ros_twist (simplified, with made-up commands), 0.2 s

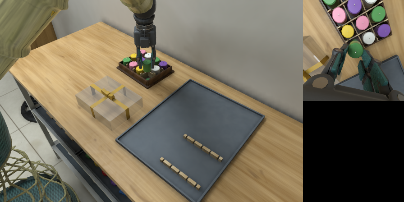R 750 -95 117, 0 0 -100, 80 -60 0, 36. Base. Camera 307 -778 675, 40 60 -69, 81 -58 -3

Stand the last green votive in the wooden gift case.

twist: {linear: {x: 0.001, y: -0.003, z: -0.016}, angular: {x: 0.00, y: 0.00, z: 0.00}}
gripper: {position: 0.027}
cmd_vel: {linear: {x: 0.000, y: 0.000}, angular: {z: 0.00}}
